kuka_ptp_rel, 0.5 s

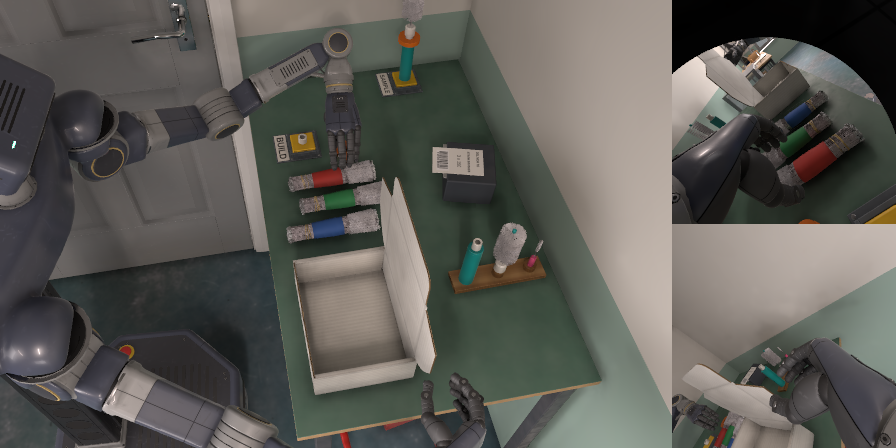R joints 26 71 21 36 63 -98 7, 649 -296 234, -8 98 -18, 100 8 0, 26, tips 15 26 124, 21 68 125, 4 67 126, -12 68 122, -28 70 109. L joints 38 71 -28 37 80 -116 -94, 551 323 80, 0 -23 -97, 3 97 -23, 65, tips 15 -7 125, 21 -87 126, 4 -86 125, -12 -87 122, -27 -86 110. Torso joints 463. Base. Camera 450 -630 1163, 6 57 -82, 99 -11 0

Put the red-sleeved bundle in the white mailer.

R: GRIP(26.5)
L: PTP_REL {A1 -0.77, A2 -3.87, A3 -0.82, A4 -0.03, A5 -1.81, A6 2.78, A7 -3.08}
L: GRIP(48.7)
L: SET_thumb({thumb_x 0.1, thumb_y -5.3, thumb_z 0.0})
L: SET_index({index_x 0.0, index_y 7.0, index_z 0.0})
L: SET_middle({middle_x 0.1, middle_y 7.7, middle_z 0.1})
L: SET_ring({ring_x 0.0, ring_y 7.8, ring_z 0.0})
L: SET_little({little_x -0.1, little_y -0.1, little_z -0.1})
